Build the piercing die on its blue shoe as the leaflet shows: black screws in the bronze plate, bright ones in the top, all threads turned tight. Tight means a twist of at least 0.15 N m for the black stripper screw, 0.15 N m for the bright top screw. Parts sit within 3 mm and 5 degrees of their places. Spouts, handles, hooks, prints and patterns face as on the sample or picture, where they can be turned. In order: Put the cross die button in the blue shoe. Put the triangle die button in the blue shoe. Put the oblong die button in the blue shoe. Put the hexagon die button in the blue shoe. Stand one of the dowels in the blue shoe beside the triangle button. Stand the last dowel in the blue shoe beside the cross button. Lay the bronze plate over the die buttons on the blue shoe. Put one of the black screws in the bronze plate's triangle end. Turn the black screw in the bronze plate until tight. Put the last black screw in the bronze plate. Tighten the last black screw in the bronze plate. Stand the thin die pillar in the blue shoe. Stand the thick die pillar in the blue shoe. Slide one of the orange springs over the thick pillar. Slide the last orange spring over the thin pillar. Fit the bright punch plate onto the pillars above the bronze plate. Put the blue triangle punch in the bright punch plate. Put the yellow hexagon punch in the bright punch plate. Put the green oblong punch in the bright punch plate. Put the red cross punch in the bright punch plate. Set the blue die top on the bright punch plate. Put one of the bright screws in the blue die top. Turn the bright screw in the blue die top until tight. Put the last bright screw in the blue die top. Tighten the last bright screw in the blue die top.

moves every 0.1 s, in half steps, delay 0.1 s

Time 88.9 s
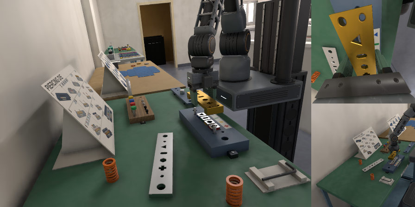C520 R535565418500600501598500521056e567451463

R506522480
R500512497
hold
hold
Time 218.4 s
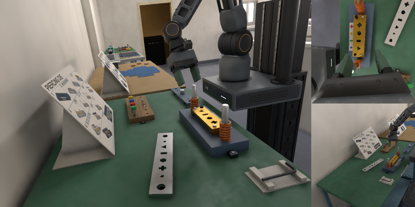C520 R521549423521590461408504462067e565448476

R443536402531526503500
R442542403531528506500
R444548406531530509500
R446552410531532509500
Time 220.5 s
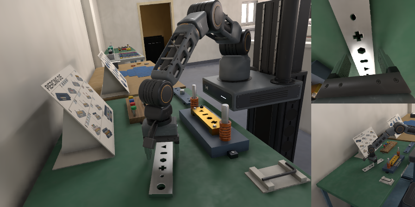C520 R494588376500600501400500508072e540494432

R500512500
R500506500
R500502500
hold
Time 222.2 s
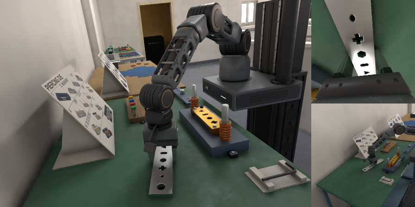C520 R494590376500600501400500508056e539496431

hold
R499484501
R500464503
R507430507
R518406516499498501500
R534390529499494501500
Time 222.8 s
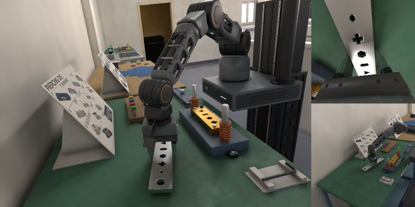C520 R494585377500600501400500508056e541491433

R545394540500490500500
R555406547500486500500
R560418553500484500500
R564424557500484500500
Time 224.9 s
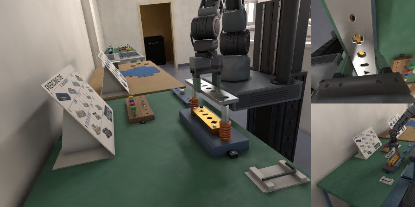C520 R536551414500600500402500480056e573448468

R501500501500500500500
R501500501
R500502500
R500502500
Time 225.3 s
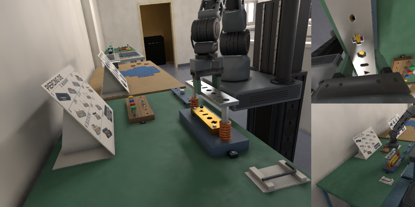C520 R536553414500600501402500479056e572449467

R500502500
R500502503
R501502501
R500502500
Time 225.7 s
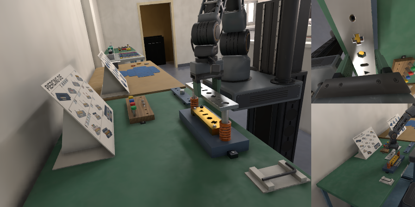C520 R536556414500600501402500480056e571449466

R500502500
R500502500
R500502500
R501500501
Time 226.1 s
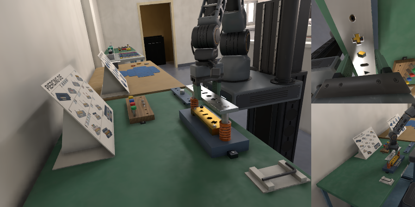C520 R536558414500600501402500480056e570450465

R501502501
R500502500
R500502500
R500500500
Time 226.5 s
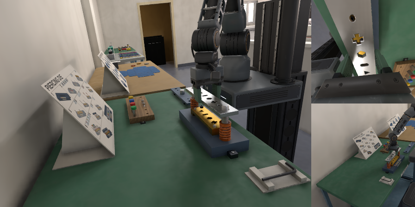C520 R536560414500600501402500479056e569450463

R501502501
R501502501
R501502501
R500500500
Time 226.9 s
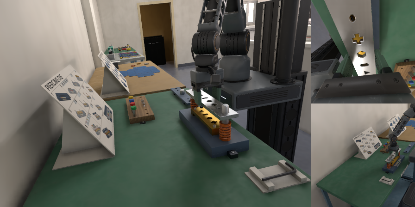C520 R536563414500600501402500479056e568451462

R500502500
R500502500
R501502501
R501500501
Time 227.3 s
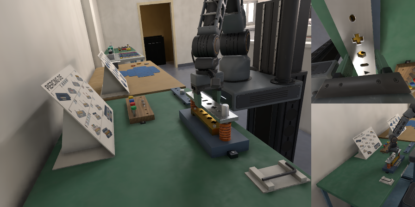C520 R536565414500600501402500479056e567452460

R501502501
R500502500
R500500500
R500496500
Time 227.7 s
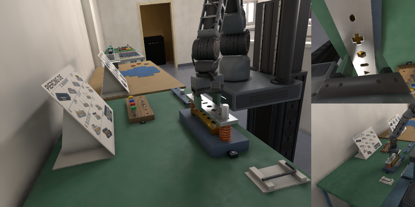C520 R536567414500600501402500479056e566453459

hold
hold
R500492500
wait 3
R500500500500500500510
hold
hold
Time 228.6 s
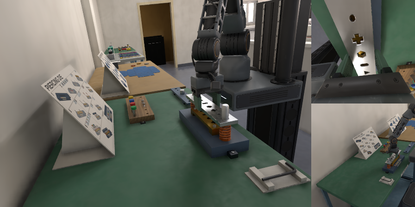C520 R536567414500600501402500479056e566453459

hold
hold
hold
R501494501
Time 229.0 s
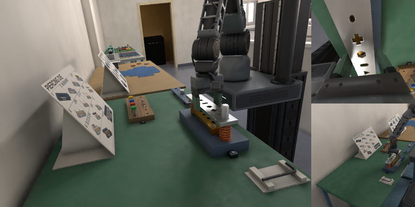C520 R536567413500600501402500479066e566453459

R500480503
R493468510500500500468
R471462525
R447466543
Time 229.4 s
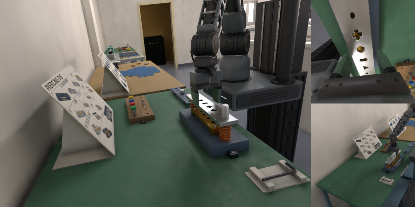C520 R533561416500600501402500479066e568451463

R422476563
R406486575500498500500
R402494582501496501500
R400500584501496501500
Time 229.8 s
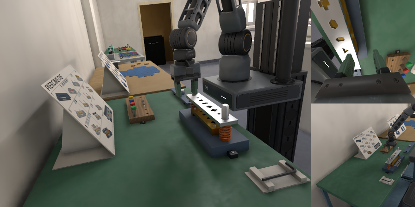C520 R517558429500600500402500479046e565450468

R399504582501496501500
R399506582501496501500
R399508582501496501500
R402510582501496501500
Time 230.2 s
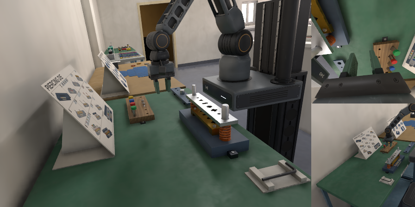C520 R496558446500600500403500476034e555452473

R402512582500496500500
R400516581500496500500
R400520581
R409528575501498501500
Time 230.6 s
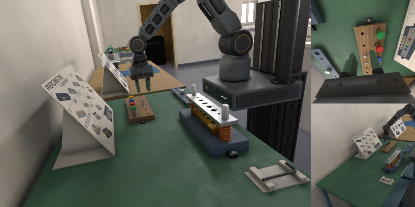C520 R475561464501600500404501473034e542459478

R424538563
R446544542
R473540521
R491530506
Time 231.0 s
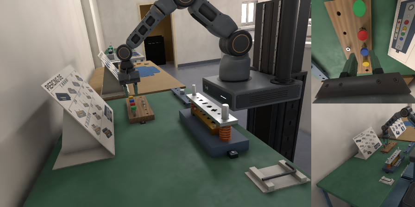C520 R460569476501600500404501473034e529469482

hold
hold
hold
R501510499500498500500
R501520499501496499500
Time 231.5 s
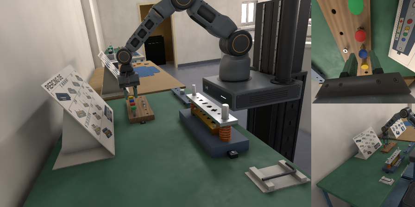C520 R460571476500600500404500473034e527471483

R500524500
R500518500
R500510500
R500504500
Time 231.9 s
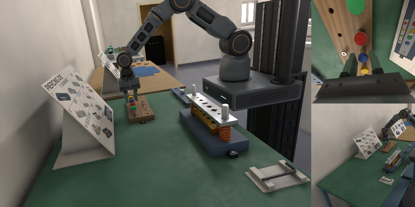C520 R460576476501600501404501471034e525473482

hold
R500500500500500500466
hold
hold
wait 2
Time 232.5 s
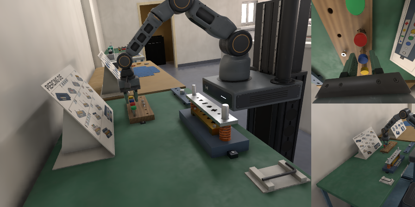C520 R460576476501600501404501471030e525473482

hold
hold
hold
R501482501
R503464500
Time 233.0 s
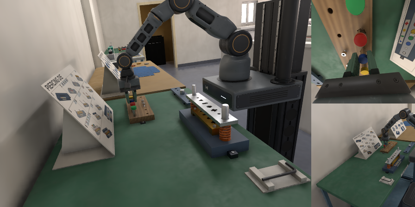C520 R460576476501600501404501471023e525473482

R507446496
R517434486
R546428467500496500500
R577432450500490500500
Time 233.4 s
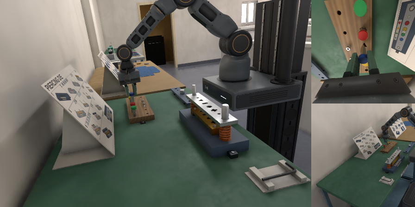C520 R463564474500600501404501471023e534464481

R593444440500480500500
R598454435500474500500
R600462430499468499500
R603466430500466497500
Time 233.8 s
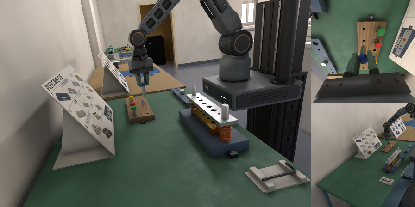C520 R480553462499600501409500459023e548455479

R603470430500466497500
R605474430499466499500
R607478429499466499500
R605482428499466499500
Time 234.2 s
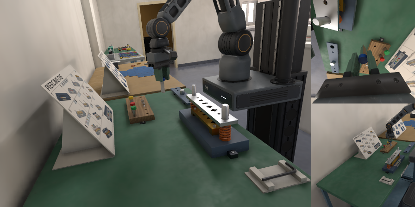C520 R505546446500600501424500435023e568447478

R604488429499472499500
R601496432501480499500
R584510443501488499500
R563524455
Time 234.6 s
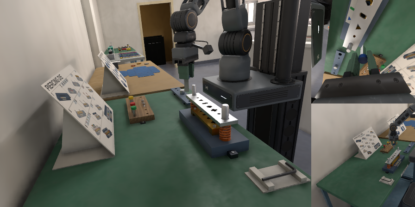C520 R525544433499600502436501423023e575445479

R536530476
R513528490
R503518497
R500506500
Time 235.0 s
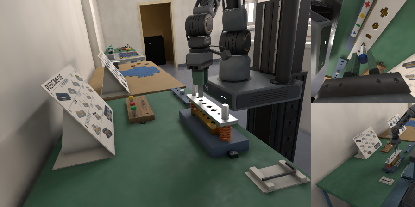C520 R533549426500600502438501421023e575446476

hold
hold
hold
R500500500499500501500
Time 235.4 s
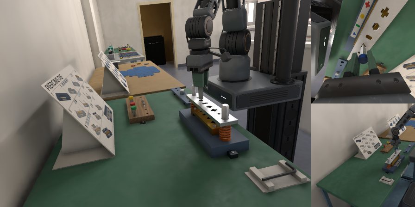C520 R533550426500600501438501421023e575446475

R500502500
R500506500
R500508500
R500510500
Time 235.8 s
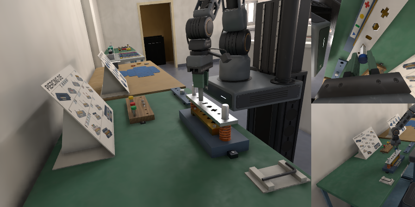C520 R533551426499600501438500421023e575446475

R500510500
R500510500
R500510500
R500510500
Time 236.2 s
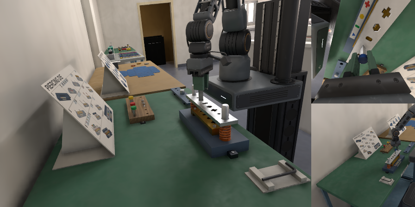C520 R533554426499600501438500421023e574446474

R500510500
R500510500
R500510500
R500510500
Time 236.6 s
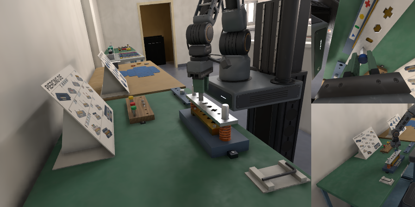C520 R533556426499600501438500421023e573447473

R499510501
R499510501
R500510500
R500510500
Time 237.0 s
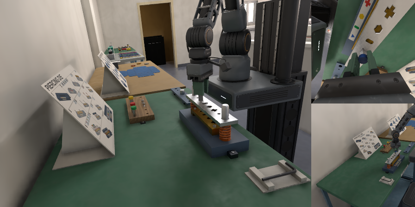C520 R533558426499600501438500421023e571447471

R500510500
R500510500
R500510500
R500510500
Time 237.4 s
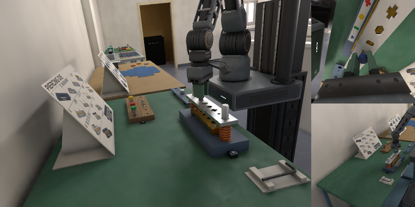C520 R533561426499600501438500421023e570448470

R500510500
R500510500
R500510500
R500510500
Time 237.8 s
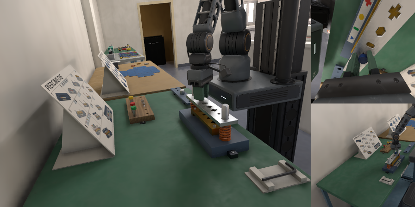C520 R533563426499600501438500421023e569449468

R500498500
hold
hold
hold
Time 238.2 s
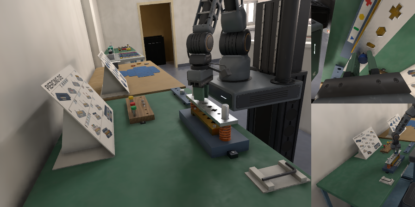C520 R533563426499600501438500421023e569449468

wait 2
R500498500499498499500
hold
R497500500
R497502500
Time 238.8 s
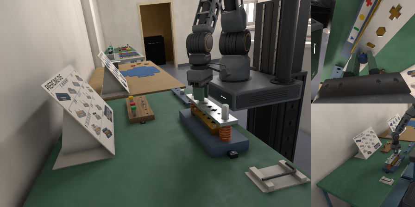C520 R533563426500600500439500421023e569449468

R499504499
hold
R501504499
R501502499499500501500
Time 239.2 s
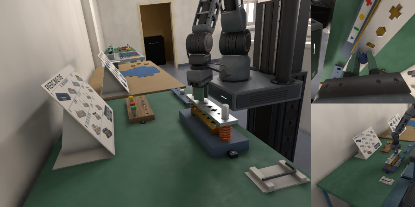C520 R533563426500600501439501421023e568449468

hold
R500498500
hold
R499500501
hold
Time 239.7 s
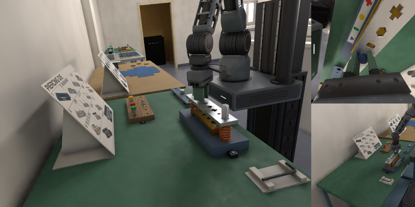C520 R533564426500600500439500421023e569449468

hold
hold
hold
R500498500
hold
hold
R500500500
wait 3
R500504500
R500508500
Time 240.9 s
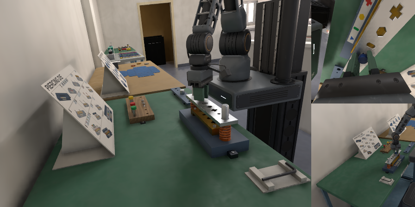C520 R533564426500600500439500421023e569449468

hold
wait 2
R500500500500500500510
R500500500500500500508
hold
